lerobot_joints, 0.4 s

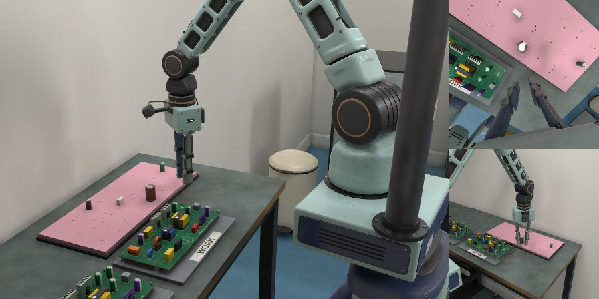R joints 15 32 14 111 -12 38 -51, 484 -23 65, 0 1 -100, 85 -53 -1, 26. Torso joints 354. Base. Camera -236 931 630, 49 -78 -39, -85 -53 0
{"j1.pos": 14.8, "j2.pos": 32.1, "j3.pos": 14.2, "j4.pos": 111.5, "j5.pos": -11.6, "j6.pos": 38.0, "j7.pos": -51.4, "grip.pos": 19, "t1.pos": 354.5, "forward.pos": 0.0, "left.pos": 0.0, "turn_left.pos": 0.0}

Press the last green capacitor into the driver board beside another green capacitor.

{"j1.pos": 11.7, "j2.pos": 44.4, "j3.pos": 4.4, "j4.pos": 86.9, "j5.pos": -4.0, "j6.pos": 48.5, "j7.pos": -27.2, "grip.pos": 19, "t1.pos": 354.5, "forward.pos": 0.0, "left.pos": 0.0, "turn_left.pos": 0.0}
